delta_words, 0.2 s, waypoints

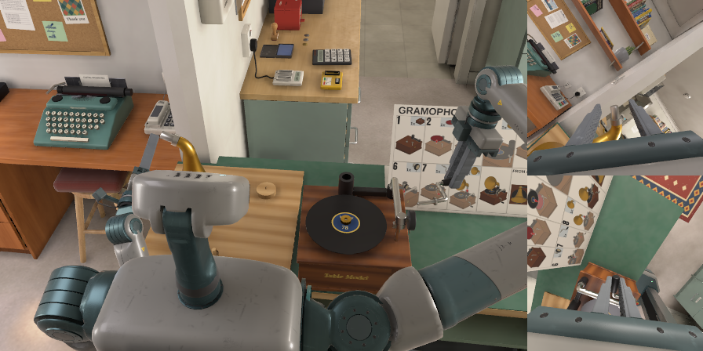R 399 834 893, -18 98 -3, 15 0 -99, 17. L -353 850 1090, 14 -20 97, 39 -89 -24, 64. Base. Camera 1940, -4 66 75, 100 6 0

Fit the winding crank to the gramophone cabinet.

R right 31 down 50 away 5 cw 11 close 17 L right 0 tipaway 0 B500500500
